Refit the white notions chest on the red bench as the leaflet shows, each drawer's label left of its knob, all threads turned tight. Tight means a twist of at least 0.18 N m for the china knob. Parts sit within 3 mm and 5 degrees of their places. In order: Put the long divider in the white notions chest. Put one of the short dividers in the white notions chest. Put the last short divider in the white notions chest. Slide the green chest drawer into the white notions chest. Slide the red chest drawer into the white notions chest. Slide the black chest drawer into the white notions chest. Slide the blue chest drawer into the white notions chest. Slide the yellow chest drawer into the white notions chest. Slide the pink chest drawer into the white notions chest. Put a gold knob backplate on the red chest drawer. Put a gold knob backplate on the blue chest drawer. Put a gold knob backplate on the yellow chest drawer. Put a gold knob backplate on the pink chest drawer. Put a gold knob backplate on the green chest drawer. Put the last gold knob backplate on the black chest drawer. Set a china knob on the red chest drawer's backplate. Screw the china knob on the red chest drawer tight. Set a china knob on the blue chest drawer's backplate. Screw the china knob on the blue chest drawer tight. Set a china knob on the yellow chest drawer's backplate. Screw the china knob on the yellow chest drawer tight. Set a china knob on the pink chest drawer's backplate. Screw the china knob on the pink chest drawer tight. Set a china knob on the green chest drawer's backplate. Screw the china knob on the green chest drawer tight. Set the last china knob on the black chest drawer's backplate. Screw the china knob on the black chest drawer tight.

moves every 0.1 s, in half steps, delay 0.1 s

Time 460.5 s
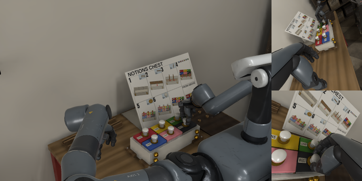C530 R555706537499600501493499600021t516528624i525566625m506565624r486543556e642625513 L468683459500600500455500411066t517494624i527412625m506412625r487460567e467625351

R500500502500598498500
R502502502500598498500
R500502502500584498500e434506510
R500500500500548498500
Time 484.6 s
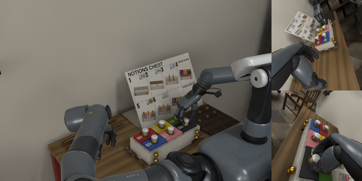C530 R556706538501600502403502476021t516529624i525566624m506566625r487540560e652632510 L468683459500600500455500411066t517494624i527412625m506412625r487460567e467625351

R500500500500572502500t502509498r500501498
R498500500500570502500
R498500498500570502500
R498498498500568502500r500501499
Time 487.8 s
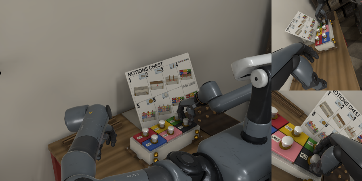C530 R555706537502600502437499578029t517524624i526569624m506570625r487541562e655632508 L468683459500600500455500411066t517494624i527412625m506412625r487460567e467625351

R502500500498420500500
R502500502498428500500
R500498504500432500500
R500498502500434500500
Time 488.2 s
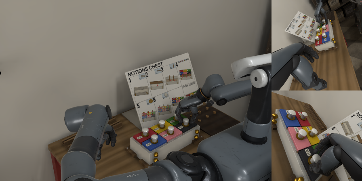C530 R556706537501600502405500530029t517524624i526570624m506570625r487540566e659630504 L468683459500600500455500411066t517494624i527412625m506412625r487460567e467625351

R502500500500434500500
R500500500500432500500
R500500500498428500500e471528527
R500498498498414500500
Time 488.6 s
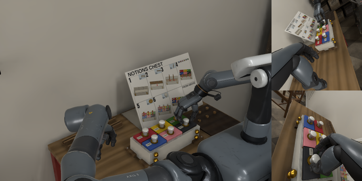C530 R556706538500600503402501480029t517524624i526570624m506570625r487540566e655630507 L468683459500600500455500411066t517494624i527412625m506412625r487460567e467625351

R500500498498398500500
R498500500500394500500
R500502500500408498500e427522532
R500500500500448498500
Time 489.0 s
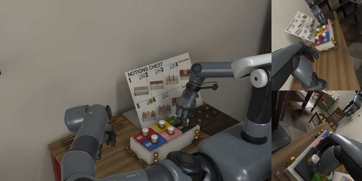C530 R556706538499600502441501420029t517524624i526570624m506570625r487540566e643638516 L468683459500600500455500411066t517494624i527412625m506412625r487460567e467625351

R502498500500482498500
R504500500
hold
Rt500506499i500497500m500495499
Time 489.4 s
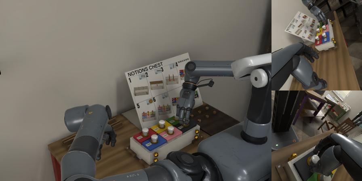C530 R556706538500600502454502411029t517524624i526570624m506570625r487540566e637639518 L468683459500600500455500411066t517494624i527412625m506412625r487460567e467625351

Ri500496500m500494499
Rt500506500i500496500m500495500
Rt500499500i500496500m500501500
Rt500501500i500501500m500499500
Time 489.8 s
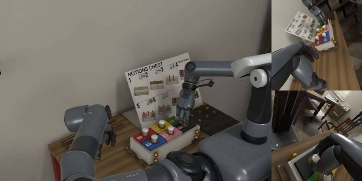C530 R556706538500600502453502412022t517527624i525566625m506566625r487540566e637639518 L468683459500600500455500411066t517494624i527412625m506412625r487460567e467625351

Rt500505499i500499500m500497499r500500499
Rt501507498r500500497
Ri500497499
R500500500500508500500m500497499r500500497
R502500498500534500500t500506499i500497499m500496499r500500497
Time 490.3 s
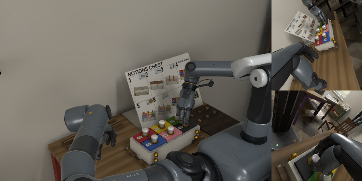C530 R556706538500600502453502412021t517528623i525566625m506566625r487540564e637639518 L468683459500600500455500411066t517494624i527412625m506412625r487460567e467625351

R502500500500560500500
R504500500502580500500r500501498e563474470
R502500500502592500500t501507499r500501498
R502500500500592500500t501508498i500497499r500501498
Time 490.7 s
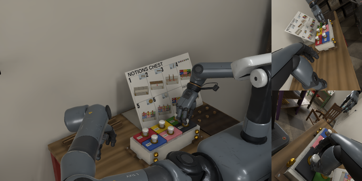C530 R556706538501600502422502437021t516528623i525566624m506566625r487540561e646636514 L468683459500600500455500411066t517494624i527412625m506412625r487460567e467625351

R500502500500588502500r500501498
R500502500502580502500m500495498r500501498
R500500500500572502500r500501498
R500500500500568502500
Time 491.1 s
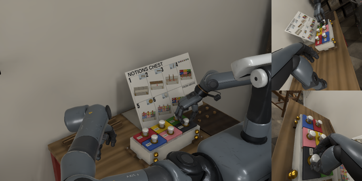C530 R556706538501600503400501498021t517529623i525566624m506566625r487542558e657631506 L468683459500600500455500411066t517494624i527412625m506412625r487460567e467625351

R500500500500570500500
R498500498500572502500
R498500500502578502500
R498500500500588500500
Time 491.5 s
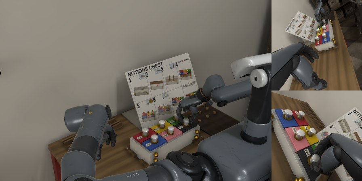C530 R556706537501600502412500548021t516529623i525566624m506565624r486543557e660632504 L468683459500600500455500411066t517494624i527412625m506412625r487460567e467625351

R498500502500594500500
R498500502502596502500
R498500502502596500500
R500500502500596500500
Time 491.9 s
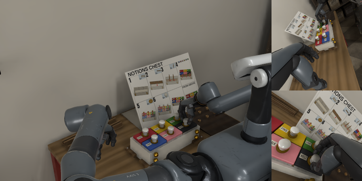C530 R556706537500600502463499593021t516529623i525566624m506566624r486543557e653637510 L468683459500600500455500411066t517494624i527412625m506412625r487460567e467625351

R500500502500598500500e411510539
R500500502500598498500t503508499i500497500r500500499
R500500502500596498500e411508523
R500502500500596500500e416484513
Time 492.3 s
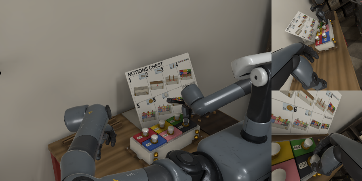C530 R555706538500600502535498594021t515528623i525566624m506565624r486543557e635641519 L468683459500600500455500411066t517494624i527412625m506412625r487460567e467624351

R500500500500574498500e436470506
R500500500500536498500
R500500502t505508498i500496499m500499500
R500500502
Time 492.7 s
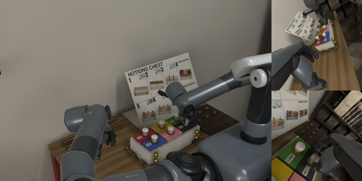C530 R555706537501600502577498564020t514529624i525566625m506563624r486543556e623638521 L468683459500600500455500411066t517494624i527412625m506412625r487460567e467625351

hold
R498500502500498500500t503504500i500498500
R498500502500492500500t499500500i500500501m500500499
R500500502500474502500t500499500i500501500m500501500e520490497
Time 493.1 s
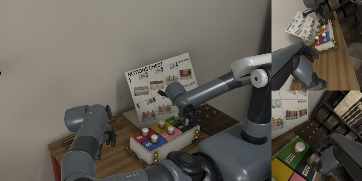C530 R555705537501600502576498565020t515528624i525567625m506563624r486543556e622638521 L468683459500600500455500411066t517494624i527412625m506412625r487460567e467625351

R500502500498448500500t500498500i500501500m500502500
R500500500498424500500t501498500i500502499m500503500
R500500498500408500500t500497500i500503500m500503500e575484480
R502500498500398500500m500503500
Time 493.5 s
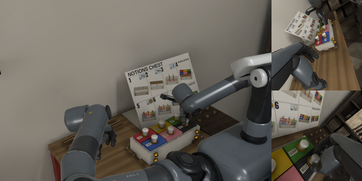C530 R555706538501600501548498588024t514526624i525568625m506566624r486543556e630636519 L468683459500600500455500411066t517494624i527412625m506412625r487460567e467625351

R502500498500396500500t500498500i500501500r500499502
R502500498500396502500t501499500r500499503
R502500498498394502500t502499500i500499500r500498506
R502498500500418502500t502500500m500501501r500498506e557484462
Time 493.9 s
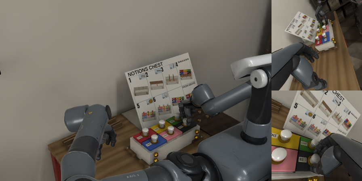C530 R555706537501600502472498596029t515524624i526570625m506568624r487542558e650634512 L468683459500600500455500411066t517494624i527412625m506412625r487460567e467626351

R500498502500462502500r500499505
Rr500500503
Rr500500502
Rr500500502
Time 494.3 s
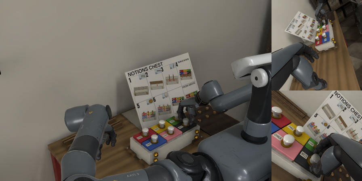C530 R556706537501600502439499579030t516524624i526570625m506570625r487540564e657632507 L468683459500600500455500411066t517494624i527412625m506412625r487460567e467625351

R502498500500500500500t500506500i499493500m500494500r500500502
hold
Rt500505500i499493500m500494500
Rt501501499i500497499m500499499
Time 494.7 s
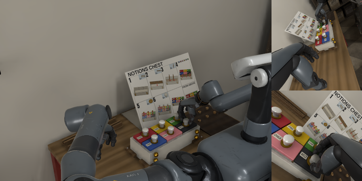C530 R556705538501600502439499579022t516527624i525566625m506566625r487540566e657632507 L468683459500600500455500411066t517494624i527412625m506412625r487460567e467625351

Rt502512497i499492498m500495498r500500499
Rt503524492i499487495m500490495r500500497
Rt504531488i499484494m500487494
Ri499484494r500500497
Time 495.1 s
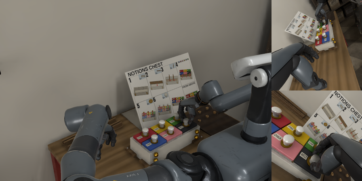C530 R556706538501600502439499579019t516528623i525564625m506563624r487540565e657632507 L468683459500600500455500411066t517494624i527412625m506412625r487460567e467625351

R500500498500502500500i499483494m500487495r500500497
R500498498500506500500r500500497
R500498498500518500500r500500497
R500498498500534500500
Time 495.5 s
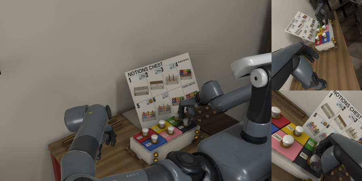C530 R556706537501600502442499581018t516529623i525564625m506564624r487540561e657632507 L468683459500600500455500411066t517494624i527412625m506412625r487460567e467625351

R500500498500542500500r500501497
R502500498500546500500
R502500498500546500500
R502500498500546500500t508528489m500485493r500501499
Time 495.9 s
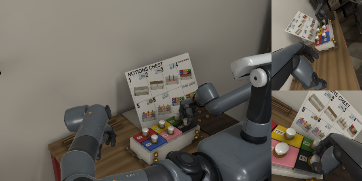C530 R555705537500600502470498595018t513529623i525564625m506565625r487541558e652633510 L468683459500600500455500411066t517494624i527412625m506412625r487460567e467625351

R502500498498546500500
R502502498498548498500e455500521
R502500498500548498500t509528489r500501499
R502500498500548498500
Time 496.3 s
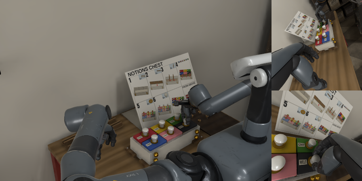C530 R555705537500600502504498600018t512530623i525563625m506565624r487542557e643634515 L468683459500600500455500411066t517494624i527412625m506412625r487460567e467625351

R504500498498536500500t511528489
R504500498498518500500
R504500496
Rt513529489
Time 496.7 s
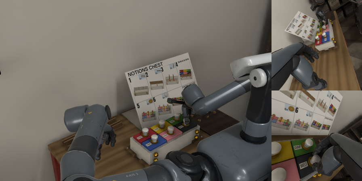C530 R555705538499600502524498597018t511530623i525563625m506565624r486543556e637635517 L468683459500600500455500411066t517494624i527412625m506412625r487460567e467625351

hold
R504500496500494498500t507515496i499492498m500492497
R502500496500480498500t499500500i500499500m500499500
R502500498498470500500t499499500i500501500m500501500 L502498498
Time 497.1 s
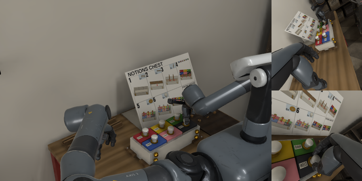C530 R555705537500600503519497598019t511529623i525563625m506565625r486543556e638635517 L468683459500600500455500411066t517494624i527412625m506412625r487460567e467625351

R502500498498466500500t500499500i500501500m500502500e530490487
R500500500500472500500t500499500i500502500m500502500
R498500500500486500500t500498500i500502500m500503500
Rt502495500i501507499m500505500r500499504 L498500498
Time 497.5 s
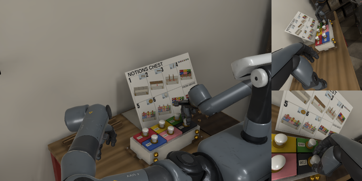C530 R555705537500600502498498600024t511526623i525566625m506568625r486543556e643634515 L469683459500600500455500411066t517494624i527412625m506412625r487460567e467625351

Rt504496500i501506499m500504500r500499505
Rt504497501i500504500m500502500r500499505
R500498500t503499500r500499505
R502474500500498500500t502494500i501506500m500506500r500499505
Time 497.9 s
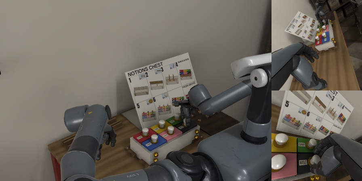C530 R555705537500600502497498600033t515522624i526572625m506572625r487541562e643634515 L468683459500600500455500411066t517494624i527412625m506412625r487460567e467625351

R504444502500494500500t502489500i501511500m500511500r500499504
R512444504500484500500t501484500i501515500m500516500
R522464509500472500500t500486500i501513500m500513500 L502500500
R530478515500466500500
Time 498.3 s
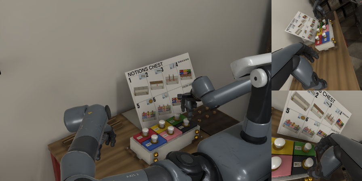C530 R557696538500600502488498599059t517509624i527585625m506585625r487540566e648630512 L468683459500600500455500411066t517494624i527412625m506412625r487460567e467625351

R532486515500464500500t500496500
R528490513500466500500
R526490513498466500500
R528490513498464500500
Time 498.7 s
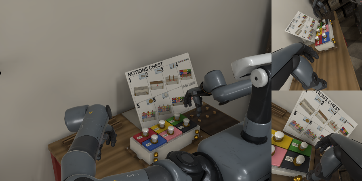C530 R563693541500600502463499593070t516503624i527590625m506590625r487540566e660629503 L468683459500600500455500411066t517494624i527412625m506412625r487460567e467625351

R528490515500464500500
R528490515500464500500
R528490513500464500500
R530490513500464500500
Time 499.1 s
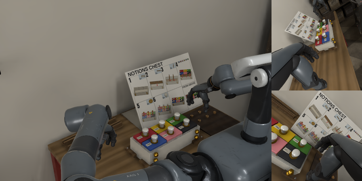C530 R570691544500600501439499579070t516503624i528590625m506590625r487540566e668627495 L468683459500600500455500411066t517494624i527412625m506412625r487460567e467625351

R528490513498464500500
R528490515498464500500
R530490515500464500500
R530490513500464500500
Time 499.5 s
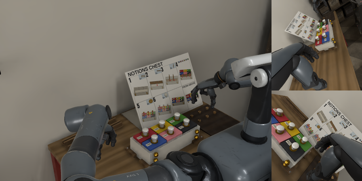C530 R576688547500600500420500559070t516503624i528590625m506590625r487540566e672626489 L468683459500600500455500411066t517494624i527412625m506412625r487460567e467625351

R528490513500464500500
R528490513500464500500
R528490513500464498500
R528490513500464498500
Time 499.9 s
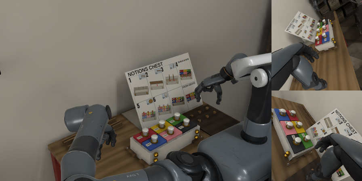C530 R582686549500600501407499536070t516503624i528590625m506590625r487540566e673626487 L468683459500600500455500411066t517494624i527412625m506412625r487460567e467625351

R528490513498464500500
R526490513498464500500
R526490513500464500500
R522492513500470500500
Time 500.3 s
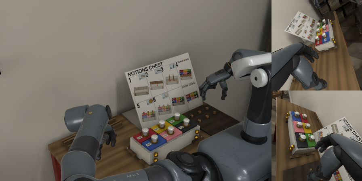C530 R588684552500600500400500510070t516503624i528590625m506590625r487540566e672625489 L468683459500600500455500411066t517494624i527412625m506412625r487460567e467625351

R516494508500478500500
R510496504
R504498500500496498500
hold
